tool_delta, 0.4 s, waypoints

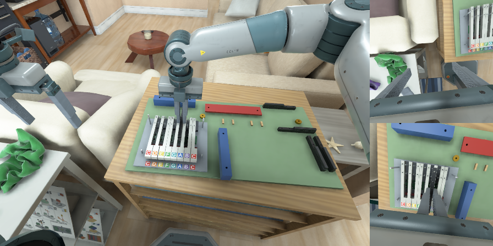R -11 460 400, 0 100 -2, 100 0 -9, 10. L -365 351 298, 0 100 0, 100 0 -9, 128. Base. Camera 587, 0 77 64, 100 0 0

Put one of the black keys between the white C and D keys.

R505404516501500500490 L500500500500500500500 B500500500
